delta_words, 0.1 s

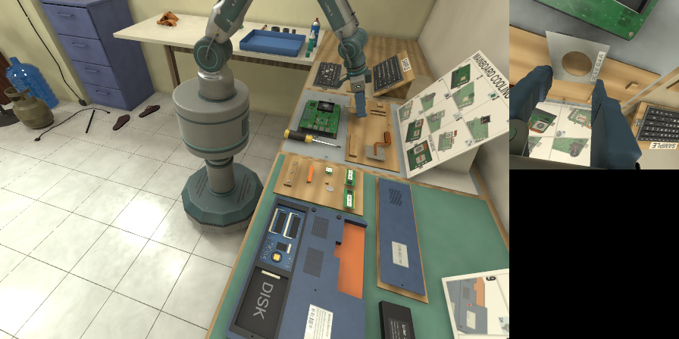R 435 489 844, 43 90 3, 23 -14 96, 64. Base. Camera 1360, 1 72 70, 100 -2 0

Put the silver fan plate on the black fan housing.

R left 22 up 11 away 9 tipnear 2 ccw 12 tipleft 2 close 6 B500500500
